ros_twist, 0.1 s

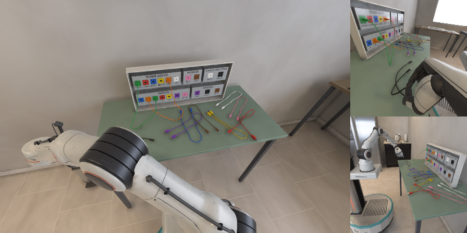R 496 466 74, 46 4 -89, 12 -99 1, 0, tips 25 57 155, 27 74 157, 9 64 89, -14 61 79, -31 59 72. Base. Camera 22 151 731, 71 -7 -70, -10 -100 0

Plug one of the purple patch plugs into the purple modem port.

twist: {linear: {x: -0.013, y: 0.117, z: -0.149}, angular: {x: 0.00, y: 0.00, z: 0.00}}
gripper: {position: 0.000}
thumb: {thumb_x: 0.000, thumb_y: 0.000, thumb_z: 0.000}
index: {index_x: 0.000, index_y: 0.000, index_z: 0.000}
middle: {middle_x: 0.000, middle_y: 0.000, middle_z: 0.000}
ring: {ring_x: 0.000, ring_y: 0.000, ring_z: 0.000}
little: {little_x: 0.000, little_y: 0.000, little_z: 0.000}
cmd_vel: {linear: {x: 0.000, y: 0.000}, angular: {z: 0.00}}
